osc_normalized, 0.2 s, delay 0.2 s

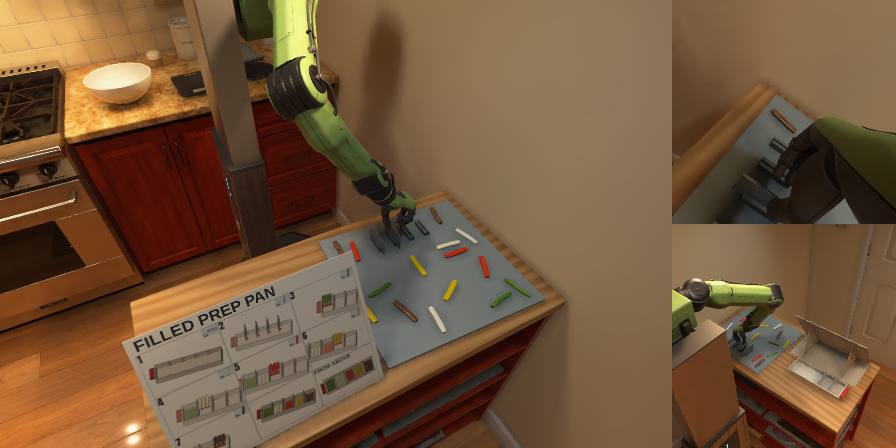R 203 -474 72, -3 0 -100, 100 0 -3, 22, tips 15 28 124, 24 66 125, 6 66 125, -10 40 66. Base. Camera -267 -1124 830, 29 66 -69, 91 -42 -1

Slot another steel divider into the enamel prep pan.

[0.000, 0.008, -0.044, -0.041, -0.008, -0.012, 0.53, 0.000, 0.000, 0.000, 0.000, 0.000, 0.000, 0.000, 0.000, 0.000, 0.000, 0.000, 0.000, 0.000, 0.000, 0.000]
